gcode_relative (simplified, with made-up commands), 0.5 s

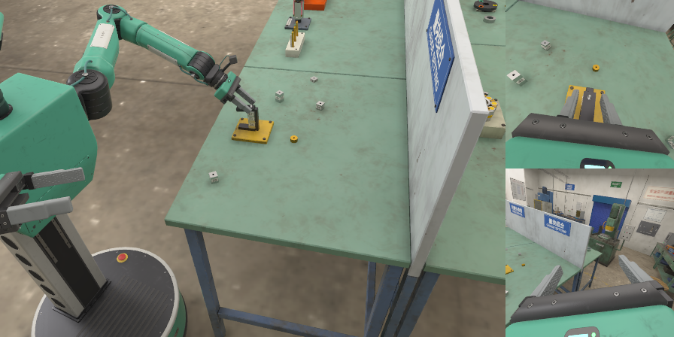R 500 -172 506, 76 65 -7, 62 -68 38, 110. L 392 603 118, 74 13 -66, 18 -98 0, 42. Base. Camera 935 -409 916, -35 63 -69, 90 43 -6

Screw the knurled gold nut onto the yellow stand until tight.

T2 G91 G1 X2.2 Y-0.7 Z12.2 A-0.3 B1.2 C0.8 S44.1
